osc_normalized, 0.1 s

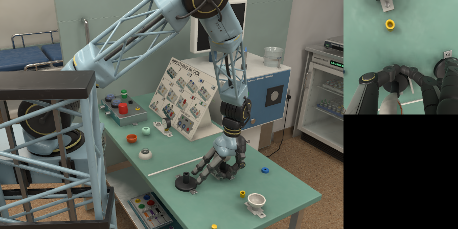R 233 -540 29, -1 6 -100, -17 98 6, 0, tips 0 -13 172, 30 114 165, 0 7 173, -30 111 168. Base. Camera -779 -287 790, 89 -4 -45, -5 -100 0

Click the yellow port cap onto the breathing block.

[0.000, 0.000, 0.000, 0.000, 0.000, 0.000, 0.95, 0.000, 0.045, -0.023, 0.000, -0.016, 0.013, 0.000, -0.070, -0.036, 0.000, -0.010, 0.007, 0.000, 0.000, 0.000]
